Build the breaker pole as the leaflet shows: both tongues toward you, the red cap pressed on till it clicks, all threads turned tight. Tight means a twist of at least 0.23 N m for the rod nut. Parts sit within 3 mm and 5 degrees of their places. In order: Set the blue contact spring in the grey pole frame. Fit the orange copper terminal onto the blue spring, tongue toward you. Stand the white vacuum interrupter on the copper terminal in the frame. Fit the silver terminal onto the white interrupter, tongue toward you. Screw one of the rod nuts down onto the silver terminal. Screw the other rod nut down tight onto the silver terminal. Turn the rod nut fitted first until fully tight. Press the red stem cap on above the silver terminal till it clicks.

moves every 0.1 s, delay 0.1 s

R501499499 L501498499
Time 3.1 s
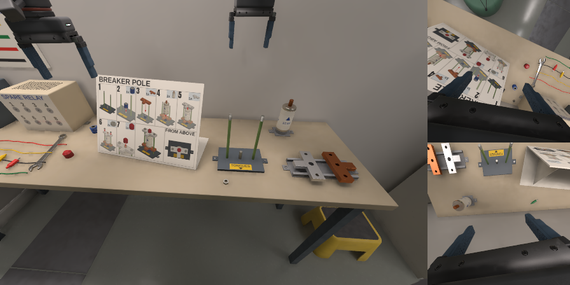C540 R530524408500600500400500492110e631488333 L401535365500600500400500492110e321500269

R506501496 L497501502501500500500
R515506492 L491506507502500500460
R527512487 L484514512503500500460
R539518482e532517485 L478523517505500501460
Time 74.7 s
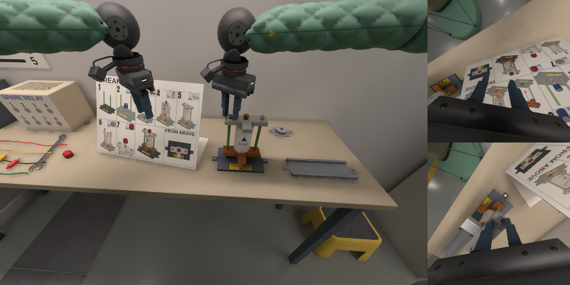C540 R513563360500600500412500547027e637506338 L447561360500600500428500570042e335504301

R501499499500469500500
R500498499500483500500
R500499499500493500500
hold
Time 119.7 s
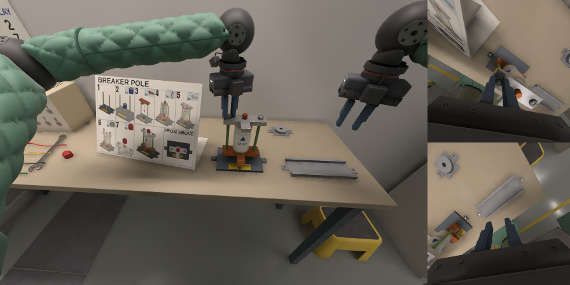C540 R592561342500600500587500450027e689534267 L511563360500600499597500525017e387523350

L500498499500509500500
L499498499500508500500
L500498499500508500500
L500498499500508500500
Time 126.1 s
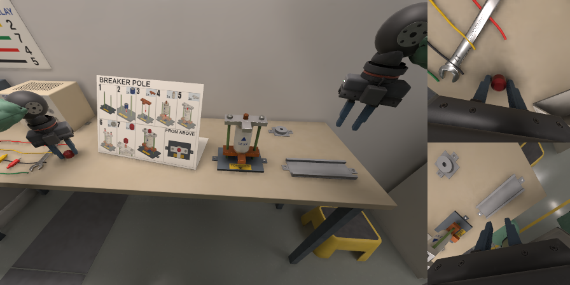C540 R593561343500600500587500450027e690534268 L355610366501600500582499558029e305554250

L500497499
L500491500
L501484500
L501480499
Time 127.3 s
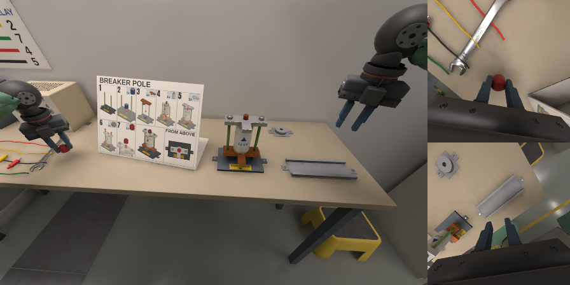C540 R593562343500600500587500450027e690535268 L357601366501600500582499558028e305552251

L542480497
L551480497e507495529
L556480497e508494534
L557481496500499500500e510494537
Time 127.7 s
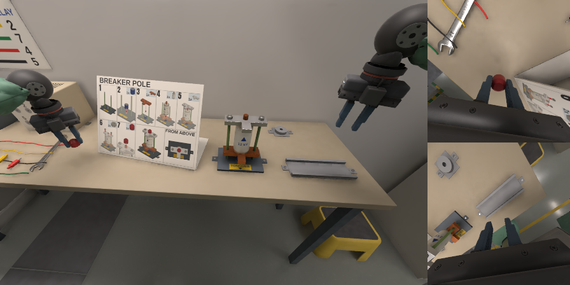C540 R593561343500600500587500450027e690534268 L376592365500600501582499558028e307550262

L556483496500498500500e511494538
L556483496500497500500e513491540
L555484496500496500500
L557484496500495499500
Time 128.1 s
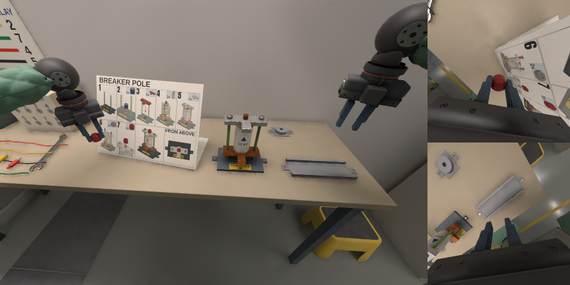C540 R593561343500600500587500450027e690534268 L400585363500600501580500561028e312546278

L556484497500495499500
L555484497500495500500e523489546
L557484496500494500500e527486548
L556483496500494500500e530488548
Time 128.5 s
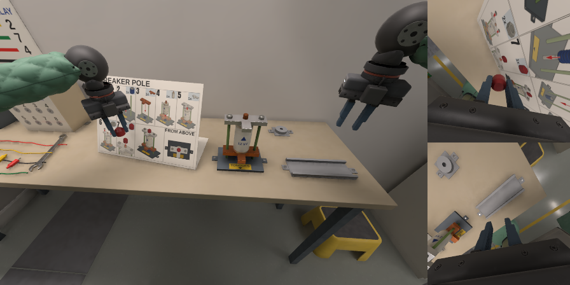C540 R593561343500600500587500450027e690534268 L425579362500600501575500567028e322541297

L555483496500494499500e532488546
L556483496499494499500e535486546
L555483497500494500500e538485545
L555483497500494500500e542485544
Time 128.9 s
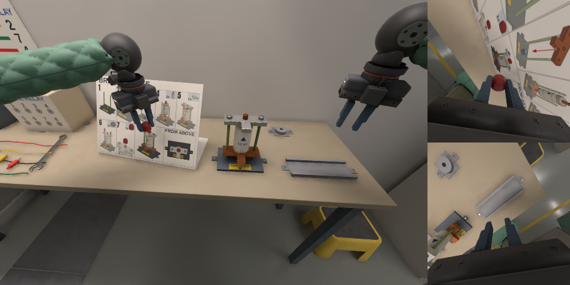C540 R593561343500600500587500450027e690535267 L450572361500600500568500573028e337535316

L554482497500494499500e543484540
L554480497500495499500e544484538
L554480497500495500500e547484537
L554481497500495500500e550482534
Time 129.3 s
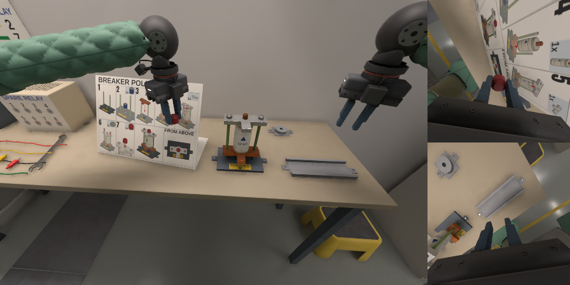C540 R592561343500600500587500450027e689534267 L474564360499600500561501579028e356526332

L554481498500496499500e550482530
L556482499501497499500
L555484499
L556488499500499500500e556488525
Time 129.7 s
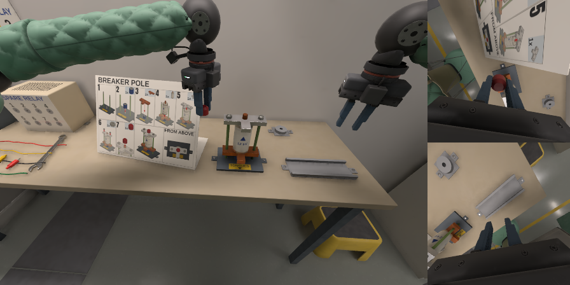C540 R592561343500600500587500450027e689534268 L498557359499600500557500582028e378518344

L554492499e553489521
L546497499
L534501499
L520504499
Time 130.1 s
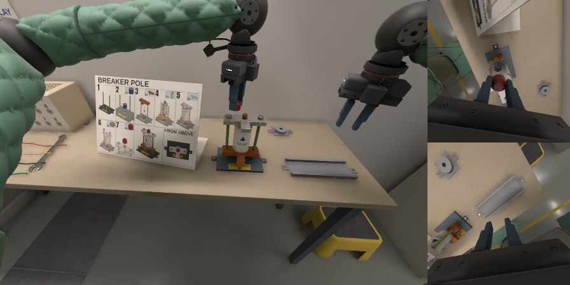C540 R592561342500600500587500450027e688534268 L520555359499600500556501583028e397514351

L510505499
L503505499
L501503499
hold
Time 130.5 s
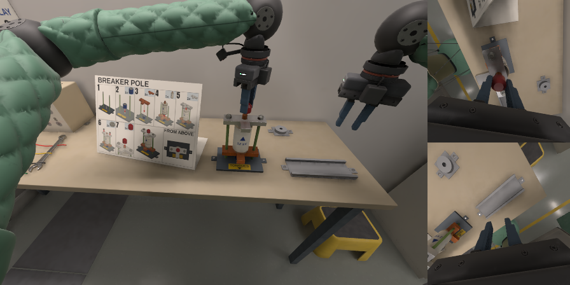C540 R592561342500600500587500450027e689534268 L524557359499600500556501583028e400515352

hold
hold
hold
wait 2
L498499498
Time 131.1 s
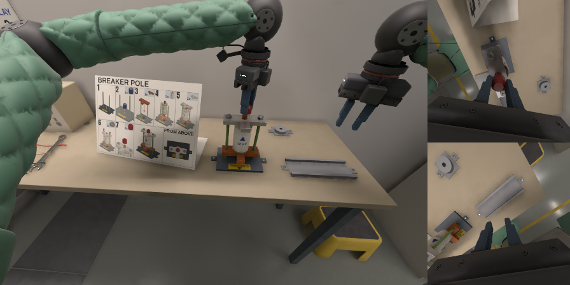C540 R592561342500600500587500450027e689534268 L525557359499600500556501583028e400515352

L497499498
hold
hold
hold
L499500499
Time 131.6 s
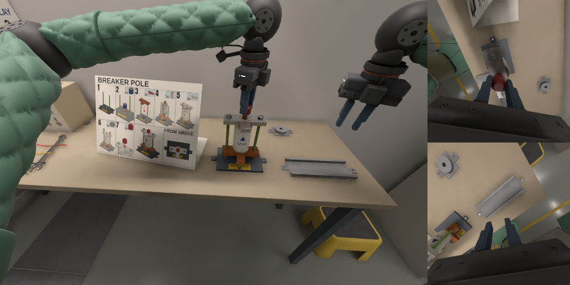C540 R592561342500600500587500450027e689534268 L524558359499600500556501583028e399516352

L498501500500500499500
L498503500
L499504499
L499504499
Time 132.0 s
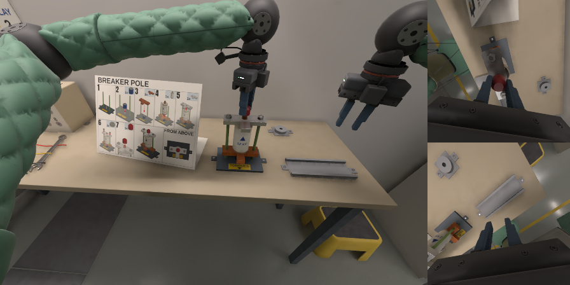C540 R592561342500600500587500450027e689534268 L524559359500600500556500583028e399517352

L499503499
L499503499
L499504499
L499504499
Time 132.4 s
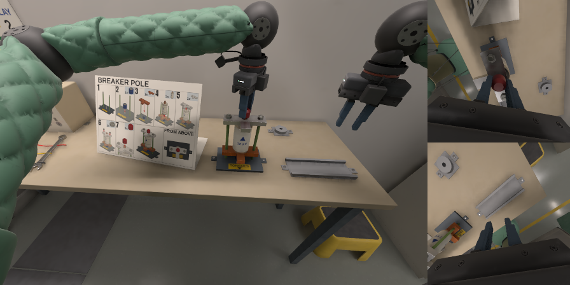C540 R592561342500600500587500450027e689534268 L524561359500600500556500583028e398518353

L499504499
L499503499
L499499499
hold
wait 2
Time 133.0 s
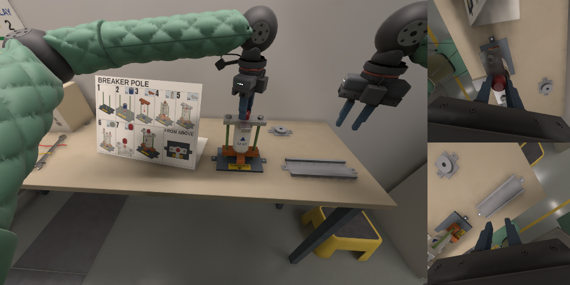C540 R592561343500600500587500450027e689534268 L524562359500600500556500583028e398519353

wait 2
L499501498
L499502498
L499504498
L499506499500500500500
L499508499
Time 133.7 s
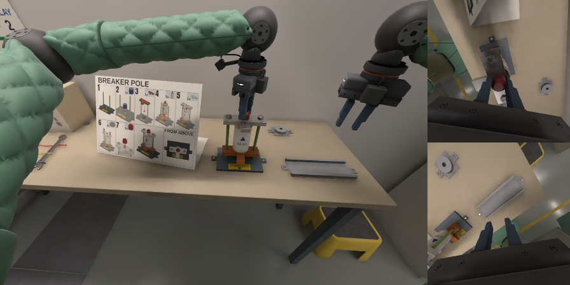C540 R592561343500600500587500450027e689534268 L524563359500600500556500583028e398519353

L499509499
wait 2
L499506499
L499503499
L499500499
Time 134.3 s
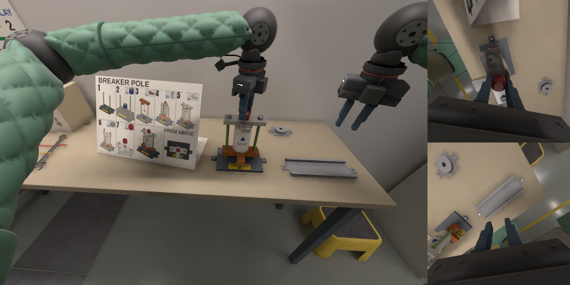C540 R592561343500600500587500450027e689534268 L524563359500600500556499583028e398520353

L499497499
hold
hold
L499498498500500500500
hold
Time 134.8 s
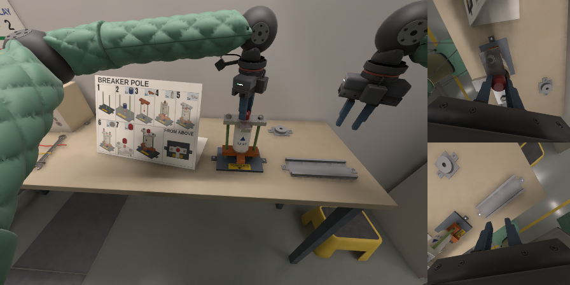C540 R592561342500600500587500450027e689534267 L524563359500600500556499583028e398519353

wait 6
L499498499500500500514
hold
hold
hold
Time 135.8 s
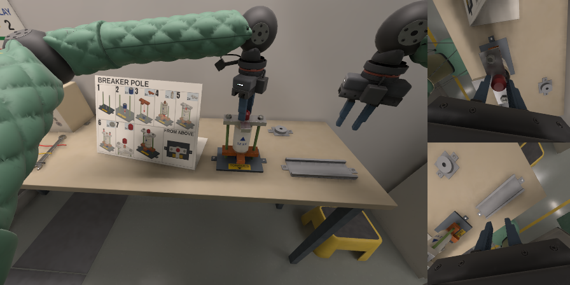C540 R592561342500600500587500450027e689534268 L524562359500600500556499583042e398519353

L499497499
L499489498
L497479497500500500528
L490473491
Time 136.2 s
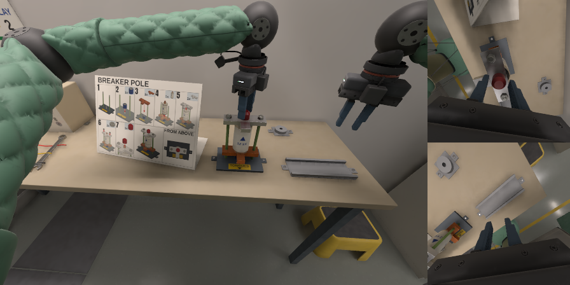C540 R592561342500600500587500450027e689534267 L523558359500600500556500583064e398517352

L482472484
L472472475e479489489
L465474469e472488485
L461477466e468491483
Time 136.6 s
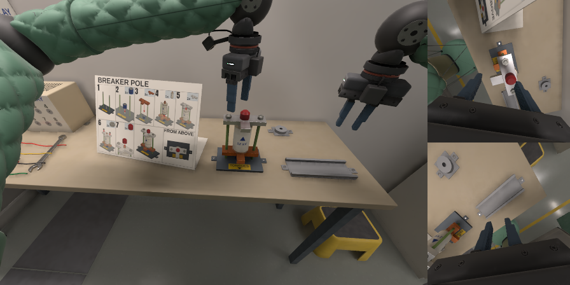C540 R592561342500600500587500450027e689534268 L512547349500600501556499583070e388511347

L461480466e468494483
L464482470e470497484
L471484477e477497486
L480488484499500501500
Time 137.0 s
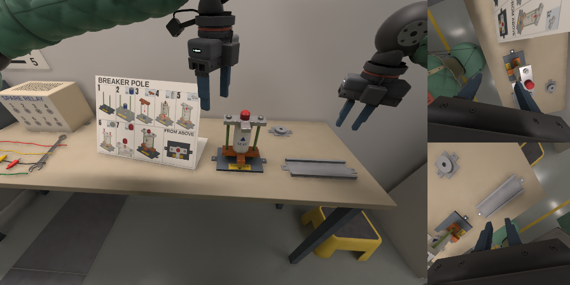C540 R592561343500600500587500450027e689534268 L498539338501600501556499583070e374508339

L488491490
L495496495
hold
hold
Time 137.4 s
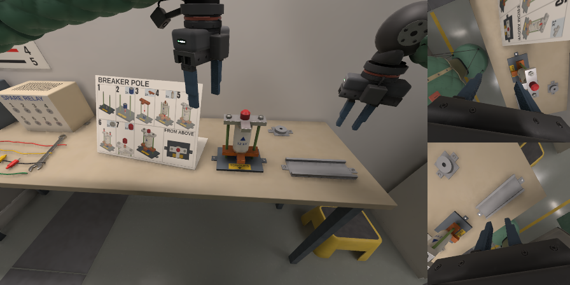C540 R592561343500600500587500450027e689534268 L495537335500600500556500583070e372507337

hold
hold
hold
hold
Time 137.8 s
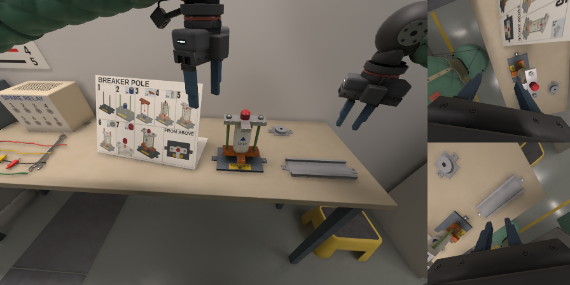C540 R592561343500600500587500450027e689534268 L495537335500600500556500583070e372507337

hold
hold
hold
hold
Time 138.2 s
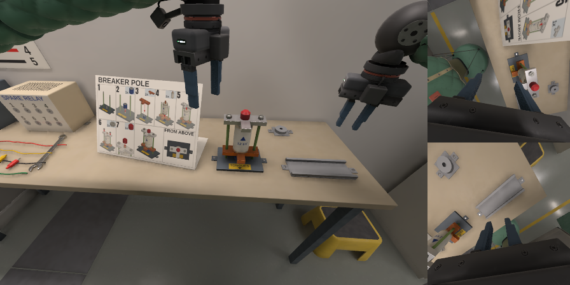C540 R592561343500600500587500450027e689534268 L495537335500600500556500583070e372507337

done
